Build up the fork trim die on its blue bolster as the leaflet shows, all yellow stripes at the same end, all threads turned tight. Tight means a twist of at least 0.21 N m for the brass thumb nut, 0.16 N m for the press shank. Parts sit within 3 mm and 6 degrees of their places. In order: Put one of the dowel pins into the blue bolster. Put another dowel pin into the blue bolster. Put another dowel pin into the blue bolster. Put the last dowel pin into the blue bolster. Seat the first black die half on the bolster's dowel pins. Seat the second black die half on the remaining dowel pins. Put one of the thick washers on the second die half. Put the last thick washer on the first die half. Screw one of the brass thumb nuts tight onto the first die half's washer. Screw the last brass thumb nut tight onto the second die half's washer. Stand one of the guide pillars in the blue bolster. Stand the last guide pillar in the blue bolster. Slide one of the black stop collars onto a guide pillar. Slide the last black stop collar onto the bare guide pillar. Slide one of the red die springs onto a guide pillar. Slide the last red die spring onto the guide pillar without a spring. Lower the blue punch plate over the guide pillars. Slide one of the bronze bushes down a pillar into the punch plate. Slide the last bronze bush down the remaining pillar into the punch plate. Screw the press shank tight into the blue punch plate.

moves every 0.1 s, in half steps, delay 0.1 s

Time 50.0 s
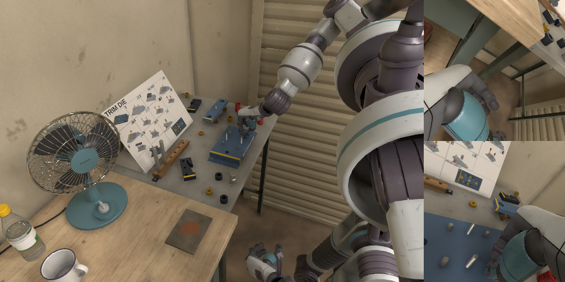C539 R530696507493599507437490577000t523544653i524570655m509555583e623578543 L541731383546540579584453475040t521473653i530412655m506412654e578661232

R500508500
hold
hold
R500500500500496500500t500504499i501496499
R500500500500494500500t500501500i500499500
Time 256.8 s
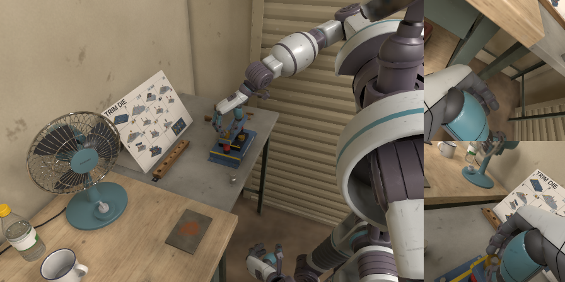C539 R509674483495600494402494484018t521539653i534577654m509578654e635588541 L541731383546540579584453475040t521473653i530412655m506412654e578661232

R500500500
hold
hold
hold
hold
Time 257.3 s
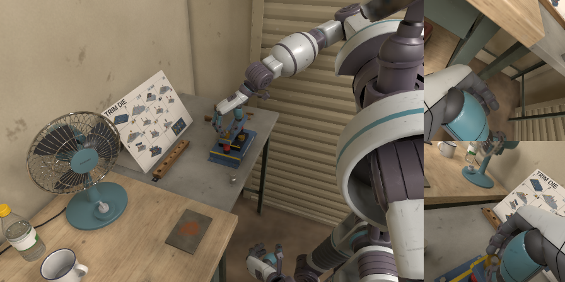C539 R509674483495600494402494484018t522539653i534577654m509578654e635588541 L541731383546540579584453475040t521473653i530412655m506412654e578661232

hold
Rt503518495
R498498500
R498496500
R500494500
R500494500
R500494500
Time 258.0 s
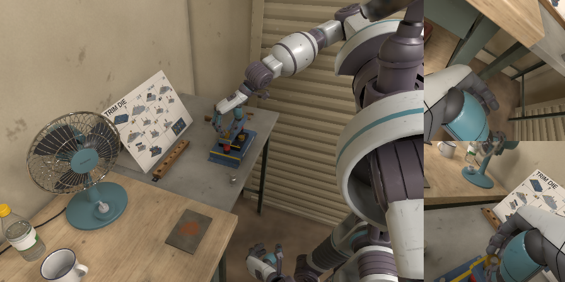C539 R509674483495600494402494484018t522539653i534577654m509578654e635588541 L541731383546540579584453475040t521473653i530412655m506412654e578661232

R500498500
hold
hold
hold
R502500500502500498500
R502502500
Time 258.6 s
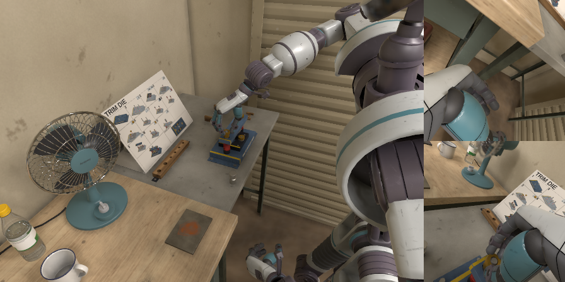C539 R509673483496600494401495484018t522539653i534577654m509578654e635588541 L541731383546540579584453475040t521473653i530412655m506412654e578661232

R500504500
R500508500
R500508500
R500508500
R500510500
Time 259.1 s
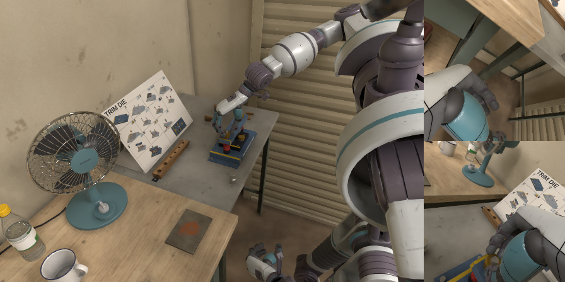C539 R509675483496600495401495484018t522539653i534577654m509578654e634589541 L541731383546540579584453475040t521473653i530412655m506412654e578661232

R500510500
R500510500
R500506500
hold
hold
